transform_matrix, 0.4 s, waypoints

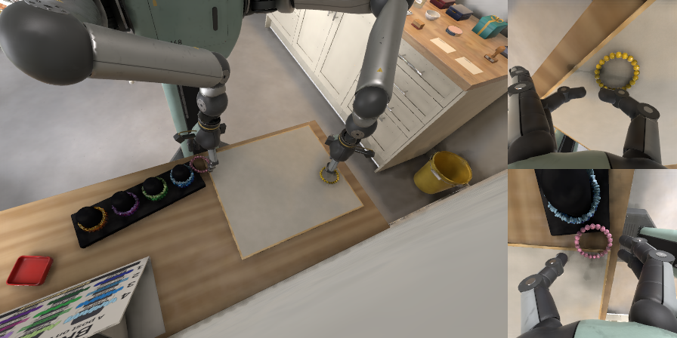R 358 -69 62, 2 -20 -98, -99 -14 1, 78, tips 0 -49 145, 23 47 147, 0 47 147, -23 101 131. L 521 341 41, -9 9 -99, 69 -72 -12, 17, tips 0 18 129, 23 -95 135, 0 -16 131, -23 -100 131. Base. Camera 780 -141 713, -42 28 -86, 40 91 9
right matrix: 0.144 -0.989 0.015 0.358 -0.969 -0.144 -0.199 -0.069 0.199 0.014 -0.980 0.062; gripper: 0.078; thumb: 0.000 -0.049 0.145; index: 0.023 0.047 0.147; middle: 0.000 0.047 0.147; ring: -0.023 0.101 0.131
left matrix: 0.721 0.687 -0.085 0.521 0.693 -0.716 0.086 0.341 -0.002 -0.121 -0.993 0.041; gripper: 0.017; thumb: 0.000 0.018 0.129; index: 0.023 -0.095 0.135; middle: 0.000 -0.016 0.131; ring: -0.023 -0.100 0.131
base: 0.000 0.000 0.000

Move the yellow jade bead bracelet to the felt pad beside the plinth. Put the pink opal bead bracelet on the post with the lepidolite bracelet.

right matrix: 0.144 -0.989 0.016 0.355 -0.969 -0.144 -0.199 -0.077 0.199 0.013 -0.980 0.035; index: 0.023 0.046 0.147; middle: 0.000 0.046 0.147; ring: -0.023 0.103 0.128
left matrix: 0.727 0.682 -0.080 0.531 0.687 -0.721 0.092 0.349 0.006 -0.122 -0.993 0.016; thumb: 0.000 0.017 0.129; index: 0.023 -0.101 0.130; middle: 0.000 -0.015 0.131; ring: -0.023 -0.104 0.128
